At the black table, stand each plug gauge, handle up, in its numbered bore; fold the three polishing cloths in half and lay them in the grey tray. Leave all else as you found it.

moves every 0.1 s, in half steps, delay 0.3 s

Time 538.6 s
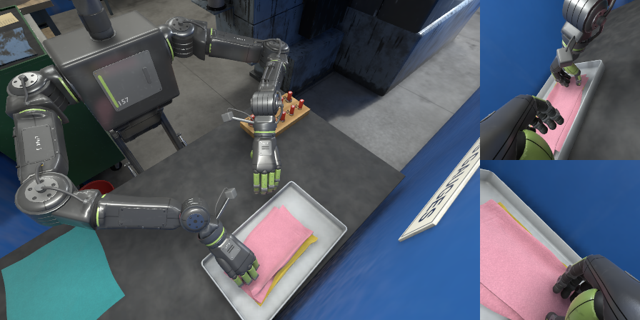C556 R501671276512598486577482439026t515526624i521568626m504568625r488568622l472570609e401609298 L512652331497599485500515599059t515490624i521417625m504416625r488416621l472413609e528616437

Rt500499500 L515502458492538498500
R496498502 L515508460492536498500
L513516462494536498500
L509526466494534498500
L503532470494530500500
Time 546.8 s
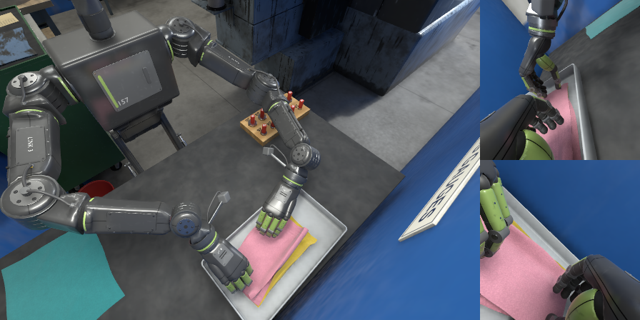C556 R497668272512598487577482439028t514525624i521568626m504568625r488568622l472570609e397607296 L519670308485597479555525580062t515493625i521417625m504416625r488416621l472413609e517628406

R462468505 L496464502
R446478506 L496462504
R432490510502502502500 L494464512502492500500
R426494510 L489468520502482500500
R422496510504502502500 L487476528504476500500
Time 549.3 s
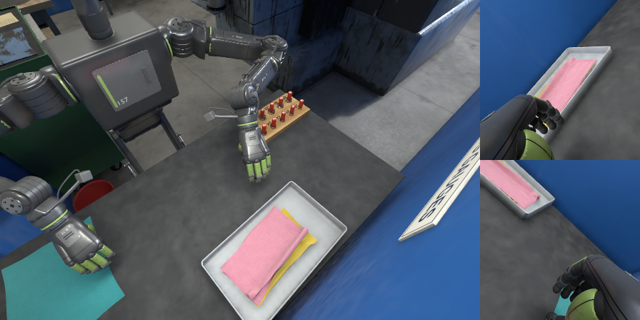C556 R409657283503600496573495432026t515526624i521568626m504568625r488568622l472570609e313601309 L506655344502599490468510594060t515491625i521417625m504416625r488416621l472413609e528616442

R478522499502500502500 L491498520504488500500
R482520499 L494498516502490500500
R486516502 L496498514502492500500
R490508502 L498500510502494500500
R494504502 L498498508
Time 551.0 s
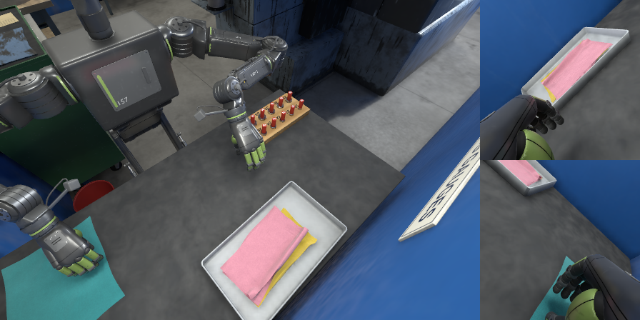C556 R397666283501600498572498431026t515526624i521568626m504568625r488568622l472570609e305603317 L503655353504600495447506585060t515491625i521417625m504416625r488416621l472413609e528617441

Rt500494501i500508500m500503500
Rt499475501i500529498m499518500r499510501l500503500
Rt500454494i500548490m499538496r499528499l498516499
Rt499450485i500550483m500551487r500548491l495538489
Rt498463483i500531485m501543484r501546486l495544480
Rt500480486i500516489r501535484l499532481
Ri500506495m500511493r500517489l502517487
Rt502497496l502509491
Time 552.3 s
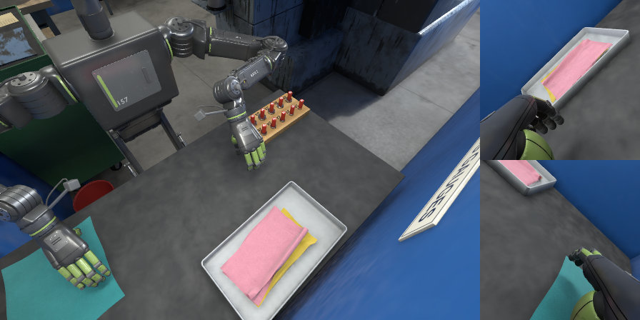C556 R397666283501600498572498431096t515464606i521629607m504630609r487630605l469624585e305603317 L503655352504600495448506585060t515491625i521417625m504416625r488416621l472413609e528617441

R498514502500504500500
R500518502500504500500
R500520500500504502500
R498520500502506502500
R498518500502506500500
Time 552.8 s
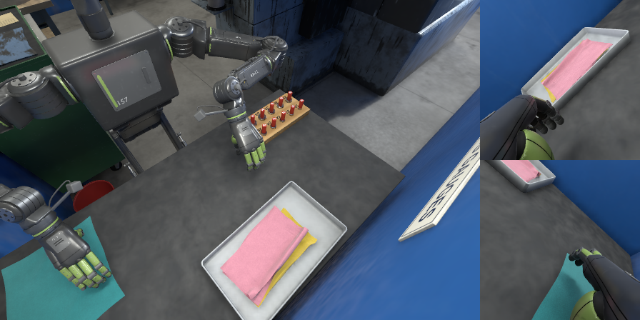C556 R397669283501600499570498429096t515464606i521629607m504631609r488630605l470624585e306603317 L503655352504600495448506585060t515491625i521417625m504416625r488416621l472413609e528617441

R500518502500504500500
R500516502500504500500
R500512502
R500506502500502500500
R498502502
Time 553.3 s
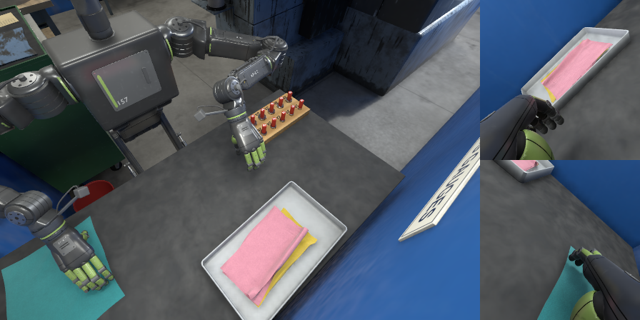C556 R396675282500600500567499426096t515464606i521629607m504631609r488631605l470624585e308603314 L503655352504600495448506585060t515491625i521417625m504416625r488416621l472413609e528617441

R498500502
hold
hold
hold
R500500502
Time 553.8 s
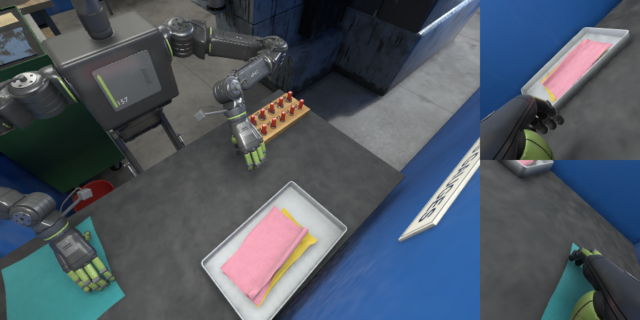C556 R396677282501600500566500425096t515464606i521629607m504631609r488631605l470624585e309603314 L503655352504600495448506585060t515491625i521417625m504416625r488416621l472413609e528617441

R500502502
R500504502
R500504502
R500506502
hold
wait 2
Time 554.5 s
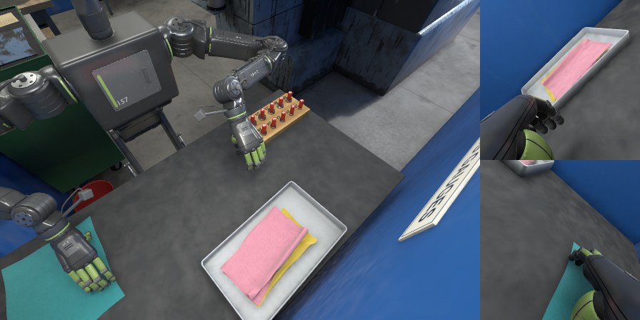C556 R396678282501600499566499425096t515464606i521629607m504631608r488630605l470624584e309603313 L503655353504600495448506585060t515491625i521417625m504416625r488416621l472413609e528617441

Rt500500501
Rm501500500
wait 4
R500504504m501499501
R504504504t501500500
R506504508
R510504510
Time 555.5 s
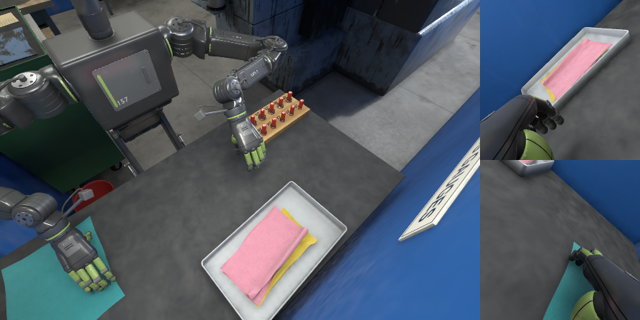C556 R396678282501600500566499425096t515464606i521629607m504631607r488630605l470624584e309603313 L503655353504600495448506585060t515491625i521417625m504416625r488416621l472413609e528617441

R514502514
R518502516m503499502
R519504519t504500500
R519504521t505500500m504499502
R521504523
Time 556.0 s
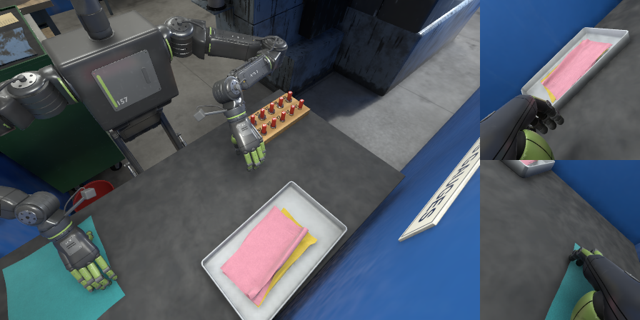C556 R398678283500600499565499424096t513464606i521629607m502631607r488630605l470624584e310604312 L502655352504600495448506585060t515491625i521417625m504416625r488416621l472413609e528617441

R523504523m504498502
R521502523t503501501
R521502523m505497502
R521504521t501501501
R523504523t498500500m505496502
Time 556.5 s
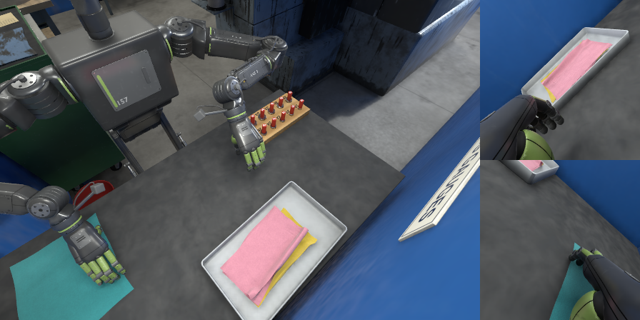C556 R403678287501600499565499424096t516463605i521629607m502632608r488631605l470624584e314604309 L502655353504600495448506585060t515491625i521417625m504416625r488416621l472413609e528617441

R521504523502498502500t497500500
R521502523m504496502
R521504523m504496503
R521504523m504496503
R521504523m504496503
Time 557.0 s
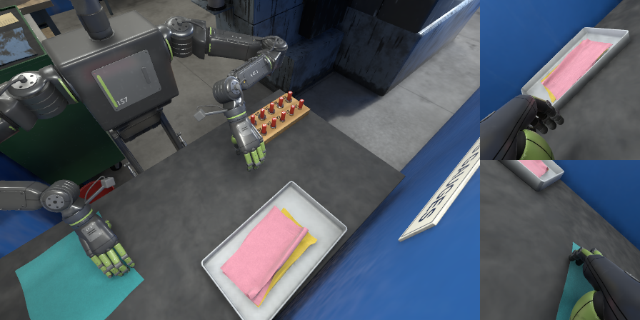C556 R408679291501600498565498424096t515463606i521629607m504632607r488631605l470624584e319606305 L503655353504600495448506585060t515491625i521417625m504416625r488416621l472413609e528617441

R519504521
R517504520
R514504516m505495503
R512504514t502500501
R510504514
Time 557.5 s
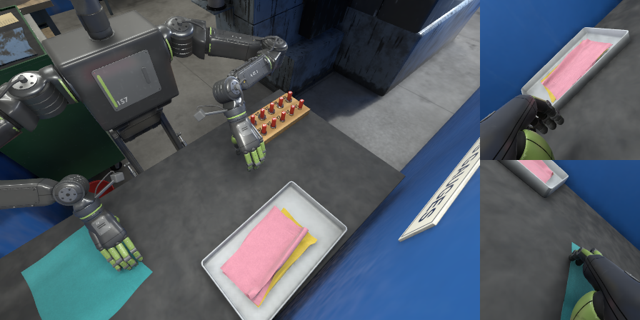C556 R413679295501600498565498424096t514464606i521629607m504631608r488631605l470624584e324607301 L503655353504600495448506585060t515491625i521417625m504416625r488416621l472413609e528617441

hold
R504504510t503500500m504495503
Rt503500500
hold
Rt502500500
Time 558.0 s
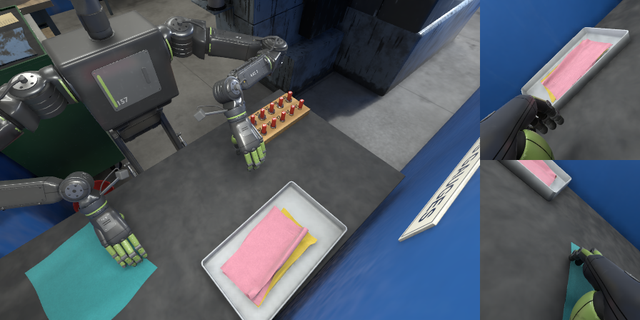C556 R415678297501600498565498424096t513464607i521629607m504631608r488630605l470624584e327608300 L503655352504600495448506585060t515491625i521417625m504416625r488416621l472413609e528617441

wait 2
R502500508t502500499
R502496508
R502492506t501500500m503495503
R500486504t499500500
R498480502m500498501
R494478500500496500500m498502499
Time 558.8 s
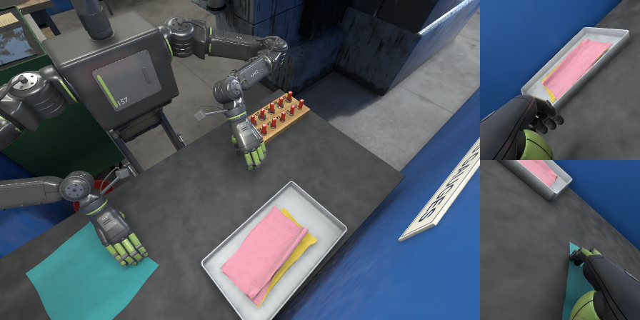C556 R416678298501600499565499424096t517463606i521629607m507629609r488630605l470624584e327608299 L503655352504600495447506585060t515491625i521417625m504416625r488416621l472413609e528617441

R488480498500492502500t499500500m497504498
R484484496500488502500m497504498
R480486493500488500500
R480490491500488500500m499501499
R482490493500490500500
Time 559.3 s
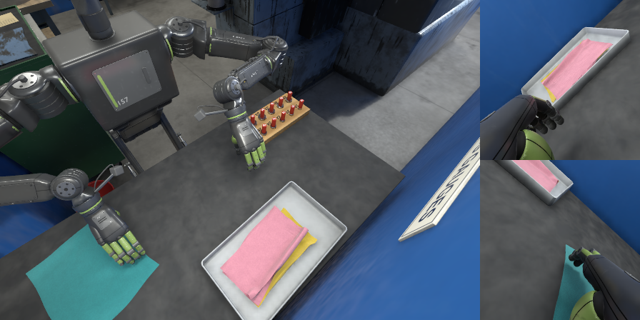C556 R414673298500600499569500427096t515464606i521629607m505629609r488631605l470624584e325606301 L503655353504600495448506585060t515491625i521417625m504416625r488416621l472413609e528617441

R484492494500490500500
R486492496500492500500
R488494498500494500500
R492496500
hold
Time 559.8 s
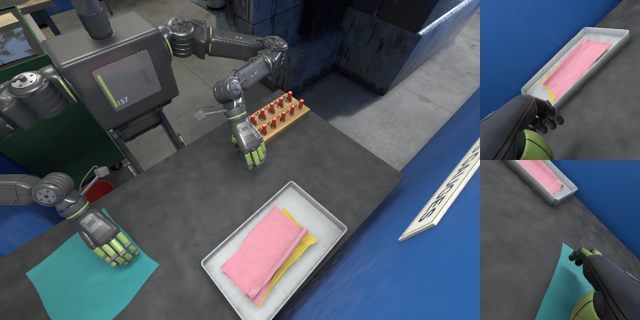C556 R409671295499600499576500435096t515464606i521629607m504630608r488631605l470624584e317604306 L503655352504600495447506585060t515491625i521417625m504416625r488416621l472413609e528617441

R498498502
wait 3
Rt500502502i500498503m500499501
Rt500508508i500492508m500494506r500497503l500500501
Rt501515513i500485513m500490510r500491508l501495506
Rt498519513i500481513m500481514r500482514l501489511
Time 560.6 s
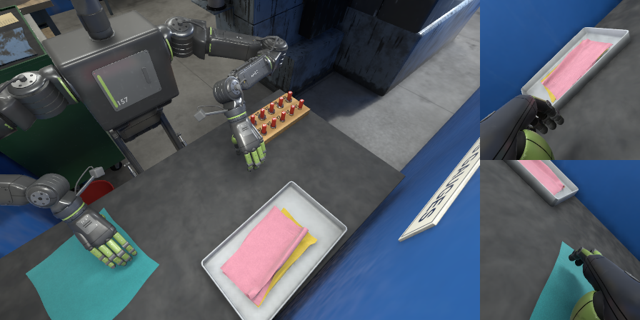C556 R408671295499600500577500436096t515464606i521629607m504630608r488631605l470624584e314604308 L503655352504600495448506585060t515491625i521417625m504416625r488416621l472413609e528617441

Rt501516509i500486508m500486510r500481513l501487513
Rt502510505i500490505m500488507l501486512
Rt502505502i500495502m500493503r500492504l501490507
Rt499502501l501494504
Rt498505502i500492502m500493501r500493501l501495503
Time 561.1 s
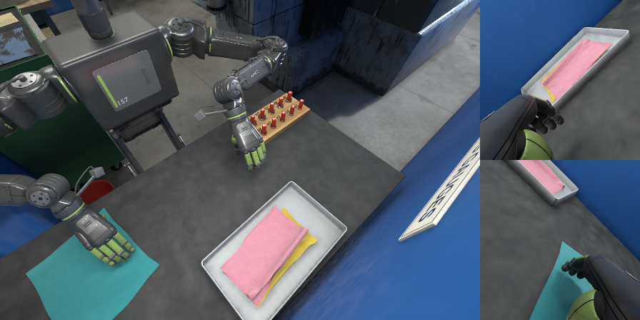C556 R408671295499600500577500436096t515485622i521609622m504612623r488612619l471613596e314604308 L503655352504600495448506585060t515491625i521417625m504416625r488416621l472413609e528617441

R498494500498500500500t499517501i500484501m500487500r500487500l501491505
R496492496496500500500t500515501i500485501r500488500
Rt500512500i500489500m500489500r500489500l500494503
Rt500510500m500488500r500488500l500492503
Rt500506500i500495500m500488500r500489500l500491503
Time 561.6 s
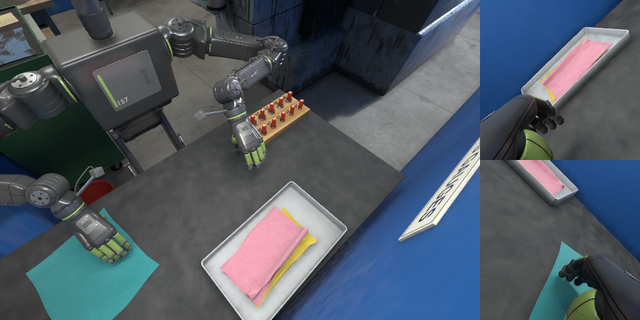C556 R407671294499600499577500436083t515498625i521594626m504598625r488598622l472599605e314604308 L503655352504600495448506585060t515491625i521417625m504416625r488416621l472413609e528617441

R500500502t500506500i500496500m500495500r500495500l500490502
Ri500495500m500496500r500497500
R500502502t500503500i500499500m500499500
Rt500501500i500498500m500498500
R498500502t500505500i500497500m500498500
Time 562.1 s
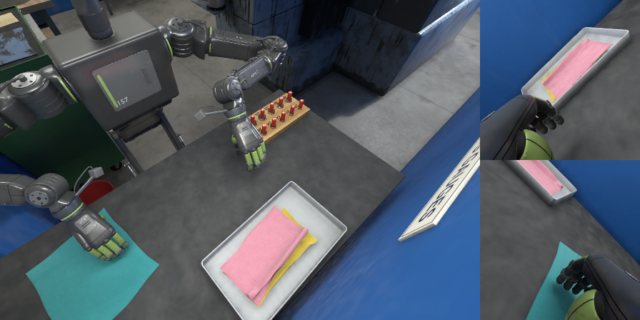C556 R407670294499600498577499436059t515511624i521584625m504584625r488584622l472586609e314604309 L503655352504600495448506585060t515491625i521417625m504416625r488416621l472413609e528617441

R498500502t500499500i500499500m500499500
R498502502t500499500
R500504504
hold
R500502502
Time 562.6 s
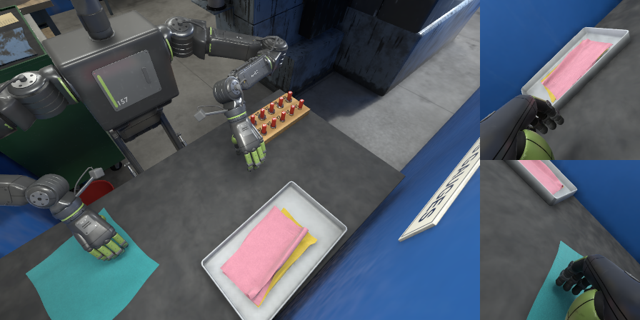C556 R407671294499600498577499436053t515513625i521581625m504581625r488582622l472584609e314604309 L503655352504600495448506585060t515491625i521417625m504416625r488416621l472413609e528617441

R500502500
R500502502
R498502502
hold
hold
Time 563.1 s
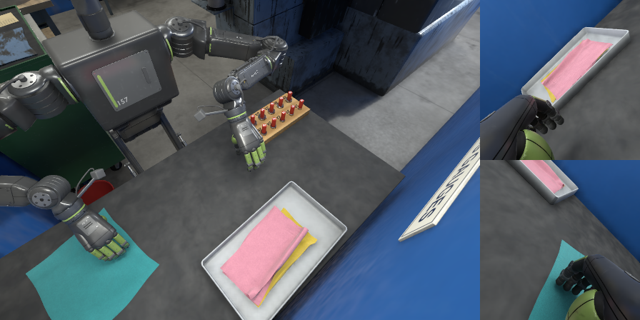C556 R407673294499600498577499436054t515512624i521582625m504581625r488582622l472584609e314604308 L503655352504600495448506585060t515491625i521417625m504416625r488416621l472413609e528617441

R500498502
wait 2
R500500502
R500504502
R500504502
R498504502
R498504502
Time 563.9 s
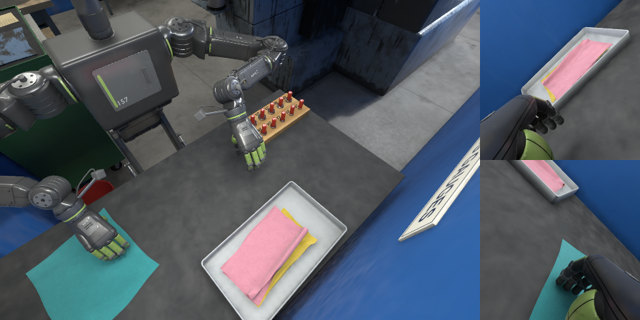C556 R407673294499600498577499436054t515512624i521582625m504581625r488582622l472584609e315604308 L503655352504600495448506585060t515491625i521417625m504416625r488416621l472413609e528617441

hold
hold
Rt500499500m500501500
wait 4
R500504504
R502504506
R506504508t501499500i501500500
R510504510500502500500
R514504514
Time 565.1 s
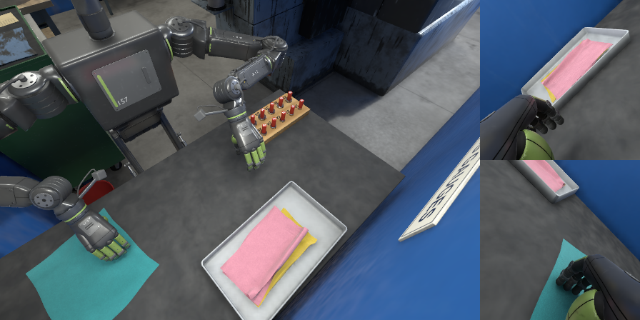C556 R407674294499600498577499436055t514512624i521582625m504582625r488582622l472584609e315604308 L503655353504600495448506585060t515491625i521417625m504416625r488416621l472413609e528617441

R515504518500502498500t504500501i501501500
R519504521t505501501
R523504523502502500500t507501501i501502500
R523502521502504500500t510502501
R523502521t510502500
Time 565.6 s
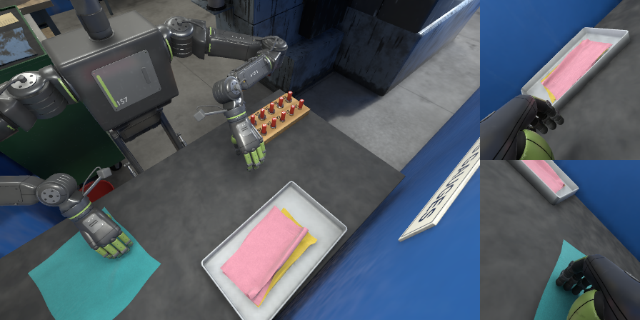C556 R410674296499600497576498435056t509510624i521581625m504582625r488582622l472584609e317605306 L502655352504600495448506585060t515491625i521417625m504416625r488416621l472413609e528617441

R523502521500502498500t509502500
R521502523500504498500i501502500
R521502523t507502500i501502500
R523504521500504500500t507502500
R523504521500504500500
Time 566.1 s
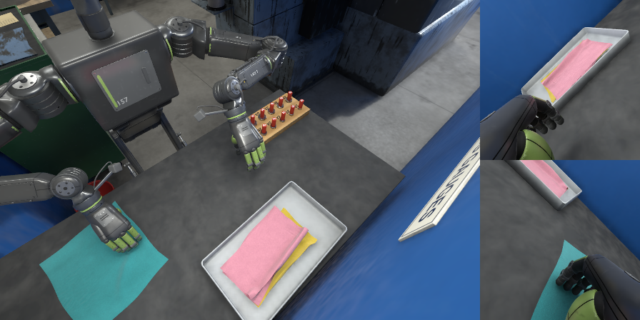C556 R416674300499600497574499433056t514511624i521582625m504582625r488582622l472584609e324606301 L503655352504600495448506585060t515491625i521417625m504416625r488416621l472413609e528617441

R521502521500504498500m500499500
R521502521i501501501
R519502521500502498500
R517504518500504500500
R516504516
